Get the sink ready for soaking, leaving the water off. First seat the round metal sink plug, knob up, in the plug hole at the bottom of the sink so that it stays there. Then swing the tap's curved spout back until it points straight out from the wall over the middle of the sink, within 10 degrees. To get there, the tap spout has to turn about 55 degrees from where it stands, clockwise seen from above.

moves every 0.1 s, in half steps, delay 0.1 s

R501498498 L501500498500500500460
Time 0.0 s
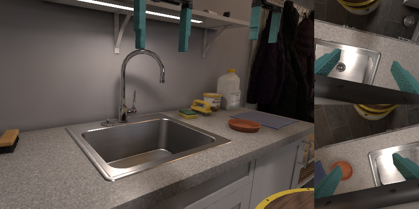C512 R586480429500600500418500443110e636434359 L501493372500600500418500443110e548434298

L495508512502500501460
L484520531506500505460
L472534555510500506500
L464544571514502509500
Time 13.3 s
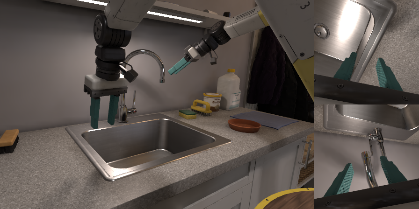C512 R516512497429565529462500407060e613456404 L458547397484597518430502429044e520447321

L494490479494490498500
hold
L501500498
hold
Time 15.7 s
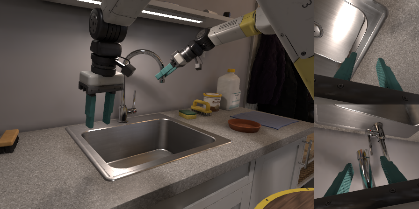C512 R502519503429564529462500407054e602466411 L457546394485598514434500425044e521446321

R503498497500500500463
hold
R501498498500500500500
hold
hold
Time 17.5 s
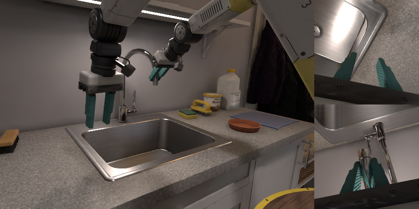C512 R494518475463564567413500452023e568455358 L457546394485598514434500425044e521446321

R463502461500534500500
R465502468500530500500e424572457
R472502477500522500500e444560476
R485502487500512500500
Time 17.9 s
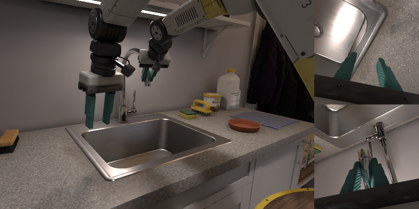C512 R486518467481564574403500475023e553468347 L457546394485598514434500425044e521446321

R494502495500504500500 L504498501
hold
hold
hold
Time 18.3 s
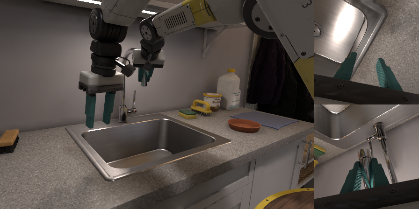C512 R485518466484564575402500479023e552470346 L457546394485598514434500425044e521446321

R500502500500498500529
hold
hold
hold
hold
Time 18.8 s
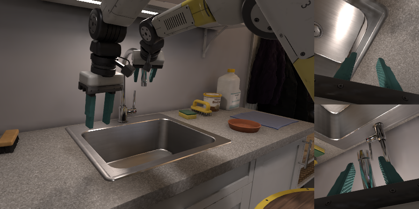C512 R484519466483564575402500478052e552470346 L457546394485598514434500425044e521446322

hold
R509494489
R516486474
R526474457
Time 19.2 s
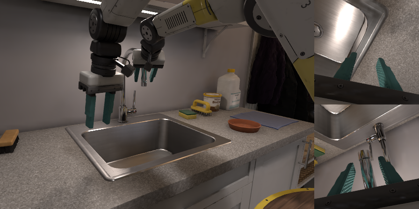C512 R486518464483564575403500478052e553468344 L457546394485598514434500425044e521446321

R533466439
R539462429
R541462427
R536466436
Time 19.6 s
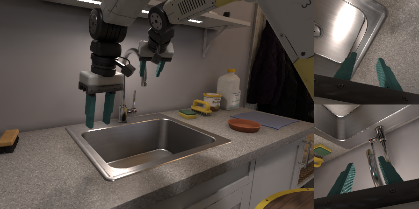C512 R493510449482564575403500477052e561460330 L457546394485598514434500425044e521446321

R528472451
R519482471
R510492488
hold
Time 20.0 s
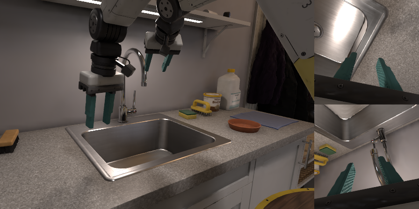C512 R497506442483564575403500477052e566457324 L457546394485598514434500425044e521446322

hold
hold
hold
hold
